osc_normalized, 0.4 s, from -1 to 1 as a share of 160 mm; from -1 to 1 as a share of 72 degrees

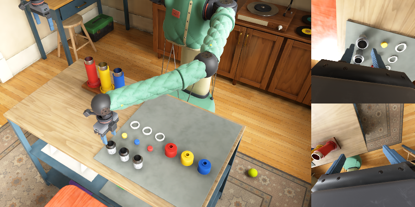R 781 -496 328, 0 0 -100, 0 -100 0, 110. L 1038 202 116, 0 0 -100, -100 -9 0, 50. Base. Camera 1510 827 1080, -56 -43 -71, -60 80 -1

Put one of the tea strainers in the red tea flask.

[0.000, 0.000, 0.000, 0.000, 0.000, 0.000, -1.00, 0.007, 0.010, -0.067, 0.000, 0.000, 0.000, 0.10, 0.000, 0.000, 0.000]
